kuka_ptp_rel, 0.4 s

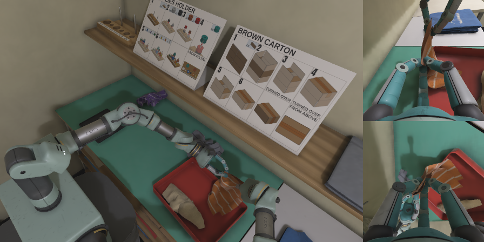R joints 105 58 -109 88 -90 58 12, 619 -325 159, 44 36 -82, -90 13 -42, 0, tips 0 -10 148, 5 5 148, -5 5 147. L joints 98 -3 -133 64 -114 -26 -11, 626 -219 142, 23 -90 -36, -88 -35 32, 0, tips 0 8 148, 3 -7 147, -7 -5 148. Torso joints 295. Base. Camera 47 -437 1043, 53 46 -71, 70 -71 6

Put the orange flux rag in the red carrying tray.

R: PTP_REL {A1 -0.78, A2 -0.07, A3 0.27, A4 -0.27, A5 0.16, A6 -0.89, A7 -0.12}
R: GRIP(40.0)
L: PTP_REL {A1 -0.67, A2 -0.39, A3 -0.32, A4 -1.17, A5 -0.32, A6 -0.62, A7 0.62}
L: GRIP(41.3)
